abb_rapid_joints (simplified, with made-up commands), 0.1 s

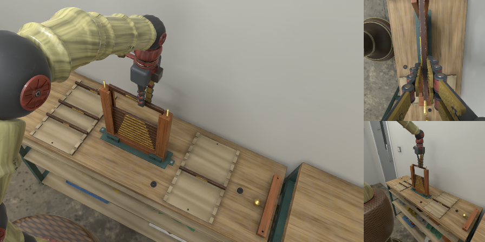R joints 1 6 28 89 3 57 87, 583 2 336, -1 4 -100, 100 1 -1, 10. Torso joints 249. Base. Camera 72 -278 1103, 54 15 -83, 42 -90 12
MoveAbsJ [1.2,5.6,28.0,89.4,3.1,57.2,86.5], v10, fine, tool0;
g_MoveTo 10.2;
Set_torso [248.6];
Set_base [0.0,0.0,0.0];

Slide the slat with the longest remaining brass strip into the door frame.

MoveAbsJ [0.7,5.9,28.2,89.2,1.7,56.9,87.8], v20, fine, tool0;
g_MoveTo 0.3;
Set_base [0.0,-0.1,0.0];
